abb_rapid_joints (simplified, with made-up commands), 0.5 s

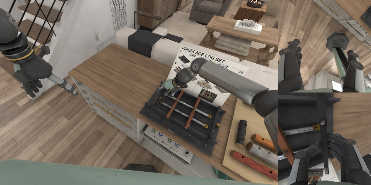R joints 66 34 -79 79 -62 -11 65, 629 -118 85, 20 33 -92, 45 81 38, 10, tips 0 -14 144, 23 14 146, 0 14 146, -23 14 146. L joints 161 62 -140 131 -84 31 -123, 376 343 382, 0 0 -100, 0 -100 0, 126, tips 0 76 145, 23 -74 147, 0 -74 147, -23 -74 147. Torso joints 748. Base. Camera 129 6 731, 60 5 -80, 8 -100 0
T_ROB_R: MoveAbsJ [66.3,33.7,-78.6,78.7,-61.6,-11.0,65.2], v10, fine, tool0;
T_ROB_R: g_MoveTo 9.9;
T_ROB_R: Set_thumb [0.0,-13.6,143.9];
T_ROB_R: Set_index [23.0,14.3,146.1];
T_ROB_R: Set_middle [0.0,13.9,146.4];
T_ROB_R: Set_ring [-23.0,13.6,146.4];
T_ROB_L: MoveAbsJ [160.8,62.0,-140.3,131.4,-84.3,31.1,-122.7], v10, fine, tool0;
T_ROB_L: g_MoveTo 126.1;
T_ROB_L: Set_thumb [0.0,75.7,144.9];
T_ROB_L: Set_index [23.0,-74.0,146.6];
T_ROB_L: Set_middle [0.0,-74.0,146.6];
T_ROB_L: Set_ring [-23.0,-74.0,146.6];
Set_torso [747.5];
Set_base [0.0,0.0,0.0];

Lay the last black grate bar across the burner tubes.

T_ROB_R: MoveAbsJ [74.9,13.4,-86.3,55.3,-77.8,-12.0,68.7], v200, fine, tool0;
T_ROB_R: g_MoveTo 0.0;
T_ROB_R: Set_thumb [0.0,13.2,128.7];
T_ROB_R: Set_index [23.0,-0.9,139.7];
T_ROB_R: Set_middle [0.0,-2.2,139.0];
T_ROB_R: Set_ring [-23.0,-2.4,139.2];
T_ROB_L: MoveAbsJ [161.1,62.1,-140.3,131.6,-84.5,31.3,-122.7], v10, fine, tool0;
Set_base [0.1,0.1,0.0];
